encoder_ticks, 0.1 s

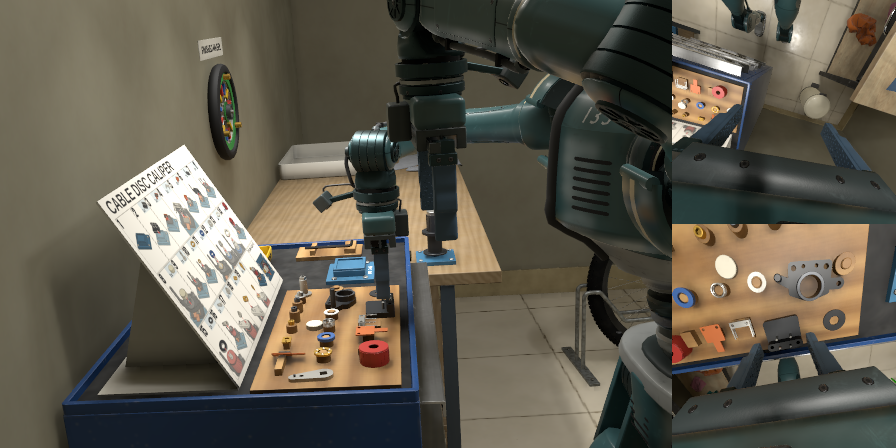R joints 80 55 -82 124 85 -93 -109, 370 -197 56, 0 0 -100, -3 -100 0, 60. L joints 132 51 -98 120 -55 98 -110, 326 183 263, 0 0 -100, 0 100 0, 110. Torso joints 466. Base. Camera 419 953 466, 1 -97 -26, -100 1 -8
2958,2668,1115,3458,3016,991,806,60,3545,2625,932,3418,1420,3160,799,110,466,0,0,2048

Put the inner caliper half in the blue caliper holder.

2946,2666,1108,3455,3001,1001,805,60,3545,2624,932,3418,1420,3160,800,110,466,0,0,2048
